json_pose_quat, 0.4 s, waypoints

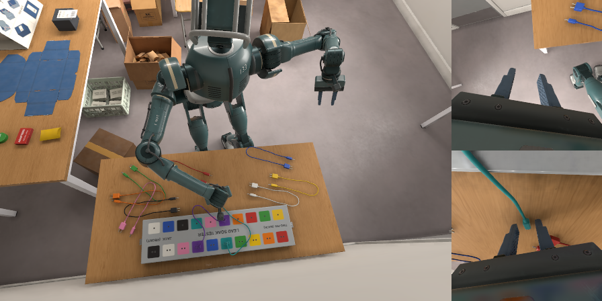R 479 -179 26, -29 9 -95, -2 -100 -8, 32. L 315 398 256, 35 13 -93, -53 -79 -31, 42. Base. Camera 697 -267 1045, -37 18 -91, 36 93 4
{"right": {"position": [0.479, -0.179, 0.026], "rotation": [0.044, -0.988, 0.005, 0.147], "gripper": 0.032}, "left": {"position": [0.315, 0.398, 0.256], "rotation": [0.116, -0.935, 0.299, -0.149], "gripper": 0.042}, "base": [0.000, 0.000, 0.000]}

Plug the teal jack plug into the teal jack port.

{"right": {"position": [0.479, -0.179, 0.024], "rotation": [0.044, -0.989, 0.006, 0.144]}, "left": {"position": [0.315, 0.397, 0.256]}}
